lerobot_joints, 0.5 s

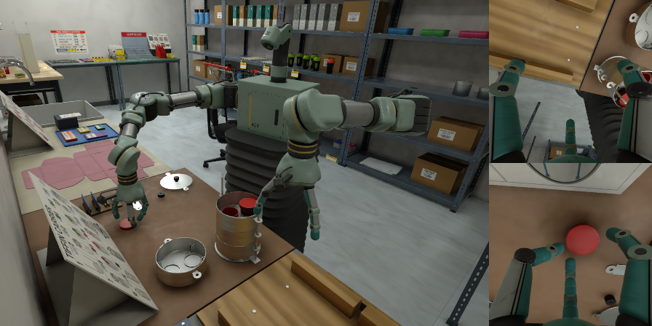R joints 88 30 -107 75 -112 86 -30, 586 -206 881, 0 0 -100, -64 -77 0, 54, tips 0 -21 146, 58 33 147, -15 9 147. L joints 115 51 -106 91 -113 115 -59, 513 336 1110, 0 0 -100, 51 -86 0, 142, tips 0 82 146, 71 -41 147, -71 -41 146. Torso joints 398. Base. Camera 1037 555 1499, -74 -51 -43, -58 81 4
{"right_j1.pos": 88.2, "right_j2.pos": 29.6, "right_j3.pos": -107.0, "right_j4.pos": 74.8, "right_j5.pos": -111.9, "right_j6.pos": 85.7, "right_j7.pos": -30.1, "right_grip.pos": 38, "right_thumb_x.pos": 0.0, "right_thumb_y.pos": -20.6, "right_thumb_z.pos": 146.5, "right_index_x.pos": 58.2, "right_index_y.pos": 33.4, "right_index_z.pos": 147.0, "right_middle_x.pos": -15.2, "right_middle_y.pos": 8.6, "right_middle_z.pos": 146.7, "left_j1.pos": 115.2, "left_j2.pos": 51.3, "left_j3.pos": -105.8, "left_j4.pos": 91.1, "left_j5.pos": -112.7, "left_j6.pos": 114.7, "left_j7.pos": -59.0, "left_grip.pos": 100, "left_thumb_x.pos": 0.0, "left_thumb_y.pos": 82.2, "left_thumb_z.pos": 146.2, "left_index_x.pos": 70.7, "left_index_y.pos": -40.6, "left_index_z.pos": 146.7, "left_middle_x.pos": -70.6, "left_middle_y.pos": -40.9, "left_middle_z.pos": 146.4, "t1.pos": 398.0, "forward.pos": 0.0, "left.pos": 0.0, "turn_left.pos": 0.0}

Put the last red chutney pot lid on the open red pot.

{"right_j1.pos": 86.4, "right_j2.pos": 29.2, "right_j3.pos": -107.0, "right_j4.pos": 73.9, "right_j5.pos": -112.5, "right_j6.pos": 84.1, "right_j7.pos": -29.6, "right_grip.pos": 37, "right_thumb_x.pos": 0.0, "right_thumb_y.pos": -19.1, "right_thumb_z.pos": 146.5, "right_index_x.pos": 55.9, "right_index_y.pos": 31.9, "right_index_z.pos": 147.5, "right_middle_x.pos": -13.6, "right_middle_y.pos": 7.5, "right_middle_z.pos": 146.7, "left_j1.pos": 115.2, "left_j2.pos": 51.3, "left_j3.pos": -105.8, "left_j4.pos": 91.1, "left_j5.pos": -112.6, "left_j6.pos": 114.7, "left_j7.pos": -59.0, "left_grip.pos": 100, "left_thumb_x.pos": 0.0, "left_thumb_y.pos": 82.2, "left_thumb_z.pos": 146.1, "left_index_x.pos": 69.8, "left_index_y.pos": -40.1, "left_index_z.pos": 146.5, "left_middle_x.pos": -69.9, "left_middle_y.pos": -40.6, "left_middle_z.pos": 146.5, "t1.pos": 398.1, "forward.pos": 0.0, "left.pos": 0.0, "turn_left.pos": 0.0}
